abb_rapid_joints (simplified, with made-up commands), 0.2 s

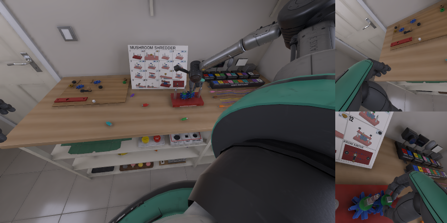R joints -36 121 0 100 -119 49 -67, 449 -538 91, 3 -2 -100, 43 -90 3, 19, tips 15 29 124, 24 65 126, 6 62 125, -10 43 56, -22 42 51. L joints 53 41 -30 118 44 -104 42, 486 189 279, 0 0 -100, -100 0 0, 96, tips 15 12 123, 21 -106 124, 4 -106 125, -13 -107 122, -28 -104 102. Torso joints 352. Base. Head -37 46. Camera 78 -48 528, 53 -42 -74, -60 -80 2
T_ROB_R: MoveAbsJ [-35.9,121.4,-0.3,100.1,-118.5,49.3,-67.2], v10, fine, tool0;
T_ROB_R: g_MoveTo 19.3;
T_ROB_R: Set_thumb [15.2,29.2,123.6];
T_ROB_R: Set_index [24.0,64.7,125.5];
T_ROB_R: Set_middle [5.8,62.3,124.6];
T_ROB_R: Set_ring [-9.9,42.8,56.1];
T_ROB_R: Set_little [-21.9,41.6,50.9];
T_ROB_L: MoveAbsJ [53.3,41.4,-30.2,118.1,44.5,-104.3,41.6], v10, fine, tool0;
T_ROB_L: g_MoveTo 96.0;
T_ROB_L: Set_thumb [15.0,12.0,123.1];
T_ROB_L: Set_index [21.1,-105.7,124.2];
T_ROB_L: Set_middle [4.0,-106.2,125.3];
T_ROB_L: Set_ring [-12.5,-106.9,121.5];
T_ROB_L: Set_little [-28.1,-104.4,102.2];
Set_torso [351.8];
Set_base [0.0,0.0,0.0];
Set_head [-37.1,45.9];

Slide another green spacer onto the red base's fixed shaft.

T_ROB_R: MoveAbsJ [-36.2,121.3,-0.3,99.9,-118.8,49.1,-67.0], v20, fine, tool0;
T_ROB_R: g_MoveTo 4.2;
T_ROB_R: Set_thumb [16.4,35.6,122.1];
T_ROB_R: Set_index [23.1,59.5,124.2];
T_ROB_R: Set_middle [5.8,61.4,124.2];
T_ROB_R: Set_ring [-10.1,42.6,56.0];
T_ROB_R: Set_little [-21.2,40.8,51.6];
T_ROB_L: MoveAbsJ [53.3,41.5,-30.1,118.1,44.5,-104.3,41.7], v10, fine, tool0;
Set_base [-0.1,-0.1,0.0];
Set_head [-37.2,45.8];
